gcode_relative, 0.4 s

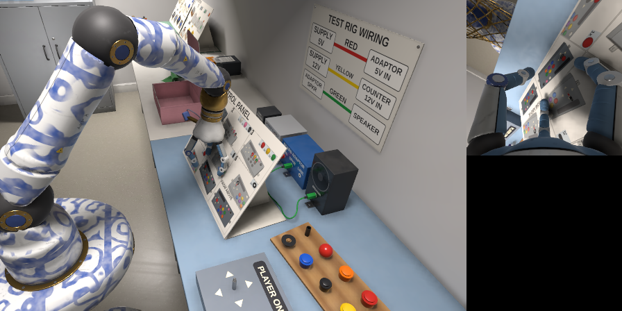R 456 203 110, -15 -1 -99, 99 8 -15, 82, tips 0 -26 147, 53 30 146, -52 30 146. Base. Camera 298 -495 669, 27 76 -60, 95 -31 4

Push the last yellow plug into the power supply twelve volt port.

G91 G1 X36.9 Y9.8 Z0.1 A0.0 B0.3 C-0.9 S82.5
M100 (index) -2.9 -2.9 0.8
M100 (middle) 0.1 -1.0 0.6
